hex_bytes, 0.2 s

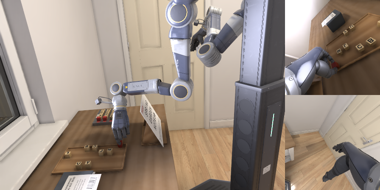R 328 216 1304, 0 100 0, -46 0 89, 96, tips 15 -12 123, 21 106 124, 4 106 125, -13 107 122, -28 104 102. L -158 510 819, 0 100 0, 0 0 100, 7, tips 15 -31 124, 16 -63 125, 6 -43 74, -10 -40 65, -21 -39 59. Base. Camera 550, -4 34 94, 99 10 0

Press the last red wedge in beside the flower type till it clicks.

800800800800800800000800800800800800800800800800800800800800800800800800800800800800FFF8007757CA80F87B7CA8008007F38008007E680C8007E4800800800
